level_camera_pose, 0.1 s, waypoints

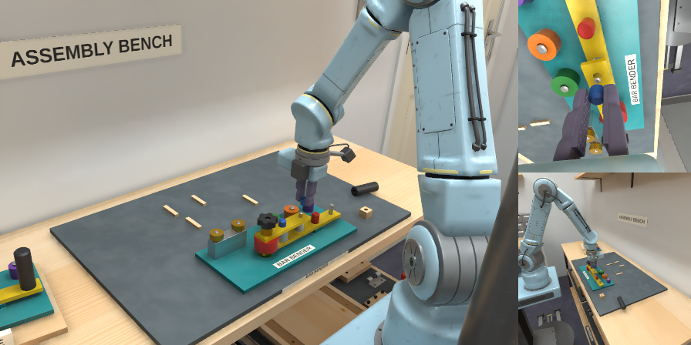R 127 503 901, 0 100 1, 67 0 -74, 15. Base. Camera 622, 2 44 90, 100 -5 0
R532626475500600501567500426015 B500500500

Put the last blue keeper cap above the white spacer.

R529627474500600500567500426007
